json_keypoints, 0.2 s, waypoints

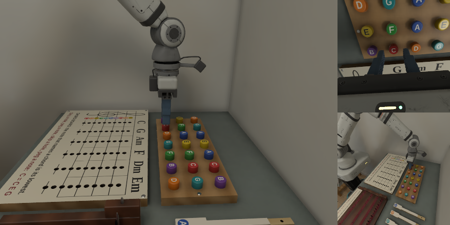R 615 200 41, -1 0 -100, 0 -100 0, 38. Camera 571 -434 305, 8 93 -37, 100 -7 2
{"arm": {"points": [615.2, 200.5, 160.7, 614.6, 228.9, 40.6, 614.5, 171.0, 40.9]}}

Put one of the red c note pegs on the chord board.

{"arm": {"points": [615.7, 199.9, 160.2, 615.0, 228.3, 40.1, 615.0, 170.4, 40.4]}}
